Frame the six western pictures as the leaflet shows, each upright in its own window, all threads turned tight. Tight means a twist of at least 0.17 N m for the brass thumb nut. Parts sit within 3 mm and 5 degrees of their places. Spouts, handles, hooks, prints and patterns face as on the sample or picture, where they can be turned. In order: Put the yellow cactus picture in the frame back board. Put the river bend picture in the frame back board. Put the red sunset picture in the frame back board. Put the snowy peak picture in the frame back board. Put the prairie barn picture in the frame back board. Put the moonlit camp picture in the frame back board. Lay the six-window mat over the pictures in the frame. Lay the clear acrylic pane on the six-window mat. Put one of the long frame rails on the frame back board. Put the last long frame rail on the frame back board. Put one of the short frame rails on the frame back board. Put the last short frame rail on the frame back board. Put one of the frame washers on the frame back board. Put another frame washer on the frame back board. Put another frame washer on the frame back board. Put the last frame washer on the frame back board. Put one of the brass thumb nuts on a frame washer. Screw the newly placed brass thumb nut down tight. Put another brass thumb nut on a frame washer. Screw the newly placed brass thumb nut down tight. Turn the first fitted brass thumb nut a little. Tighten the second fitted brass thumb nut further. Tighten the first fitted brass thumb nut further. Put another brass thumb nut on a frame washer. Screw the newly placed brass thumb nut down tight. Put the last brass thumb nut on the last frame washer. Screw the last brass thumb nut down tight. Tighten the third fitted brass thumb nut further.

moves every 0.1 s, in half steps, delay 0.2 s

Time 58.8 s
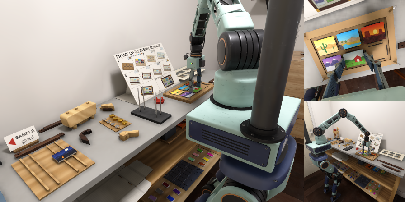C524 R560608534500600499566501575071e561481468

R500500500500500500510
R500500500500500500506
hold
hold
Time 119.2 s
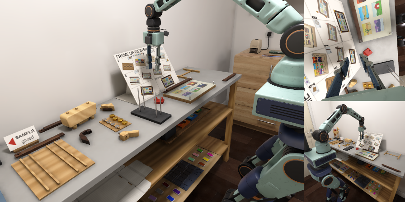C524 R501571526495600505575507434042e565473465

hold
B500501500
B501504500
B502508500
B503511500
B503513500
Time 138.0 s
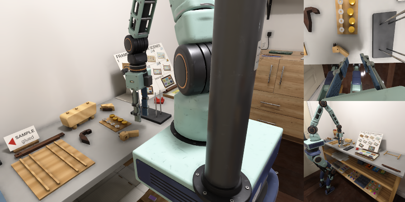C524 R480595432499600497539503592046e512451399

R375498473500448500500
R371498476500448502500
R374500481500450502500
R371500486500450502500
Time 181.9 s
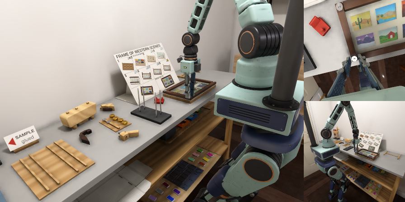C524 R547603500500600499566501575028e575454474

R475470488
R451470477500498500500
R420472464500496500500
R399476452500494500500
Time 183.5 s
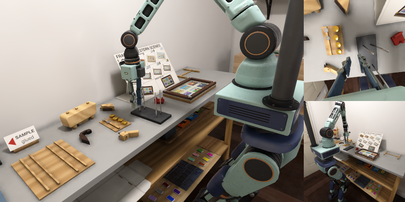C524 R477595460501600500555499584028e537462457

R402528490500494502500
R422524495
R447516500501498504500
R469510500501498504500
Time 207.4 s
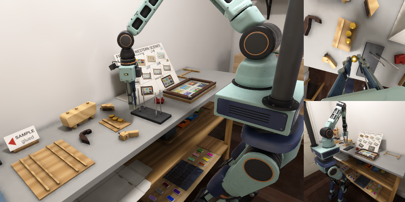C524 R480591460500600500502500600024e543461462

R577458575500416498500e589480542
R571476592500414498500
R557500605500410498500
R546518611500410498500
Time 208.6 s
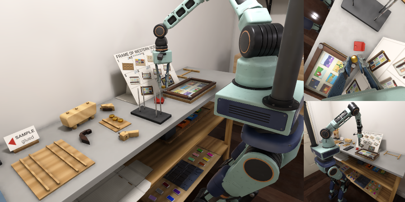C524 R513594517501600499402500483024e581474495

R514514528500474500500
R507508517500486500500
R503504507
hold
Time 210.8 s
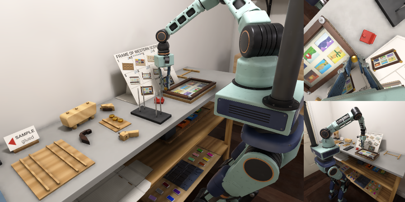C524 R516601528501600499407500462024e584484502

R498502500502614500500
R498502500502616500500
R498502500500618500500
R498502500500620500500e472482481
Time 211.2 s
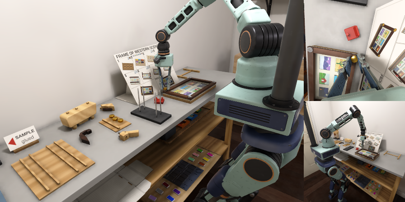C524 R516601528500600499407501537024e579479499

R498502500502616500500
R498502500500620500500
R498502502500620500500
R498502502500618500500
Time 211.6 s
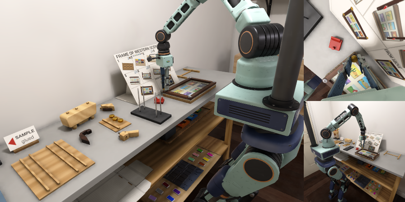C524 R516601528500600499471501596024e573475494

R498502502500616500500
R498502500502618498500
R498502500502620498500
R500502502500616500500e472492481
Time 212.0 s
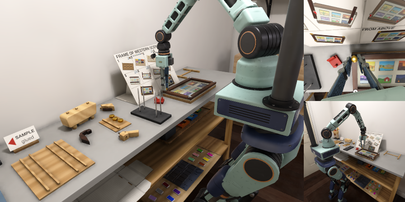C524 R516602528500600499557501582024e565471489

R500502502500618500500
R500502500502618500500
R500502500502618500500
R500502500500616500500
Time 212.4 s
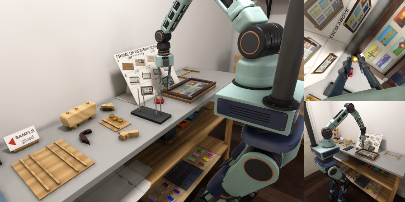C524 R516602528501600499600500507024e558469484

R500502500500618500500
R500502500500618498500e469502477
R500502500500618498500
R500502500500616500500
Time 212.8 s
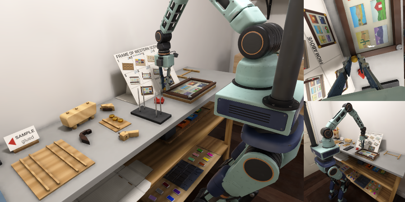C524 R516602528500600499559499419024e548468477

R500502500500616500500
R500502500500606498500
R500502500500582498510
R500502500500516498509
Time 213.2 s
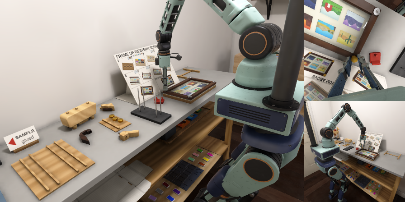C524 R516602528500600499487499401024e543469473

R500502500500446500500
R500500500500402500500
R500498500500386500500e537492525
R500500500500382500500
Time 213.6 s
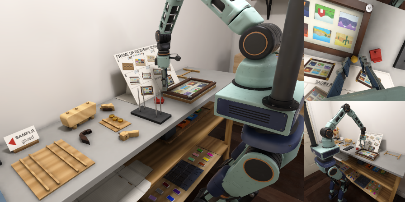C524 R516602528501600499491499400033e541470472

R500500502500384500500
R500500500500382500500
R500500500500380500500
R500500500498384500500
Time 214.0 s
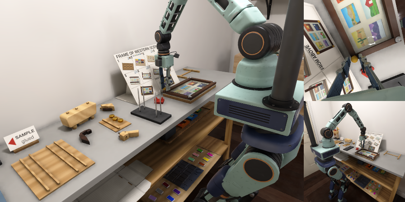C524 R516602528501600499572499431033e548468477

R498500500498384500500
R500500502500384500500e540506529
R500500500500380500500
R502500500498382500500
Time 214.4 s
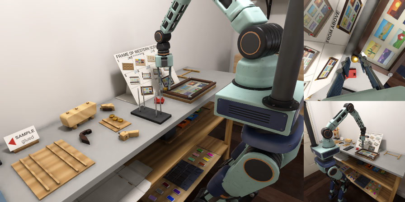C524 R516602528501600499599499512033e555469482

R500500498498382500500
R500500500500382500500
R500500500500382500500
R500500500498382500500
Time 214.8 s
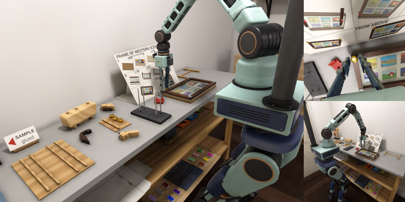C524 R516602528501600499552500585033e564471488

R500500500500384500500
R500502500500382500500e537520525
R500500500500384500500
R500500502498384500500
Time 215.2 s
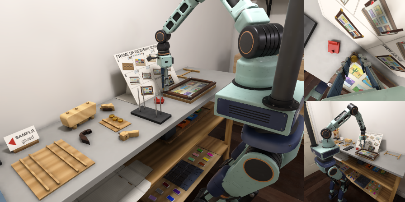C524 R516602528501600500466500594033e571473493

R500500498498384500500
R500502500500382500500
R500500500500384502500e532526520
R500500500500396500500
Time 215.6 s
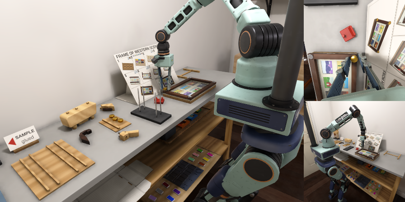C524 R515601528501600499405501532033e578479498

R502500500500418500467
R498500500500484500500
R500500500500556500500
R500500500500596500500e481480487
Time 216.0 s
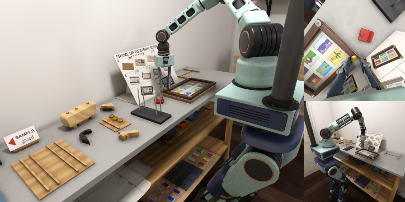C524 R516601528500600500406500467026e584483501

R500500500500614500500
R498500500500618500500
R498500500500620500500
R498500500500618500500
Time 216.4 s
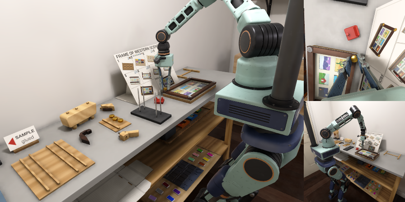C524 R516601528500600499407501538024e580480499

R498500500502618500500e469480477
R498500500502618498500
R498500500500620500500
R498500500500618500500
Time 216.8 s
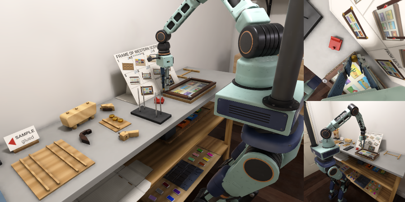C524 R516602528500600499471501596024e573475494

R498500500500616500500
R498500500500618500500
R498500500500618500500
R498500500500618500500
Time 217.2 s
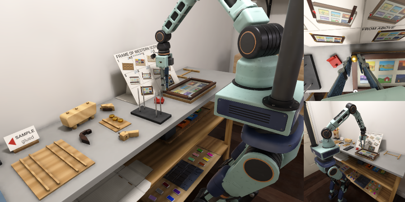C524 R516602528500600499557501582024e565471489

R498500500500618500500e470494479
R498500502500618500500
R498500502500618500500
R498500500502616500500
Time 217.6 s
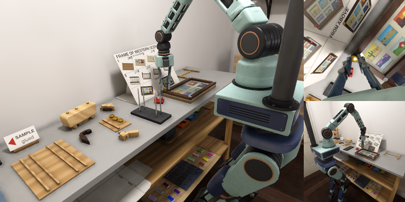C524 R516602528500600499600500506024e558469484

R498500500502620498500
R498500500500620498500
R500500500500618500500
R500500500500618500500e470504479
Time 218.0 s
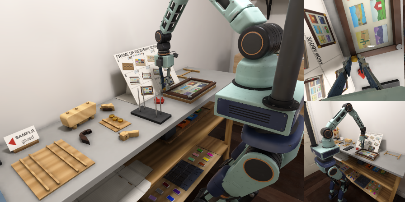C524 R516602528500600499568499427024e550468478

R500500500500616498500
R500500500500604498500
R500500500500588498500
R500500500500552500500
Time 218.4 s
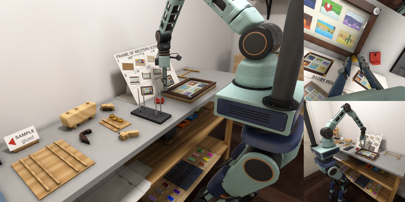C524 R516602528500600499486499401024e543469473

R500500500500518500500
hold
hold
R500500500500462500510
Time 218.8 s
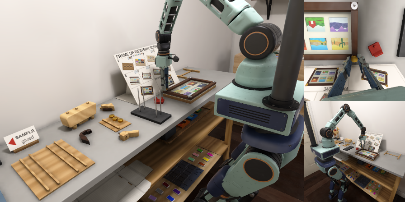C524 R516602528500600499455499411024e539470470

R500500500500422500509
R500500500500398500500e533492524
R500500500500386500500
R500500500500386500500
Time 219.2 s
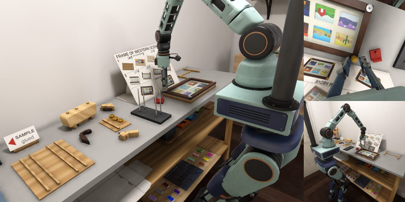C524 R516602528501600499492499400033e541469472

R500500500500382500500
R502500500500382500500
R502500500500384500500
R500500500498384500500
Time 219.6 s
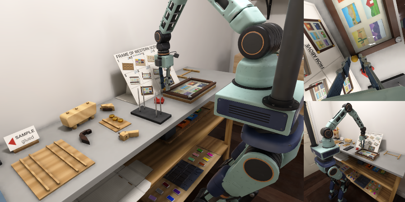C524 R516602528501600499572499431033e549468477

R498500500498384500500e540506529
R500500500500384500500
R502500500500382500500
R500502500498382500500
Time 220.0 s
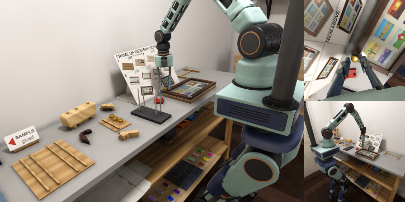C524 R516602528501600499599499512033e556469483

R500502500498382500500
R500500500500382500500
R500500500500384500500e538514527
R500500500500384500500
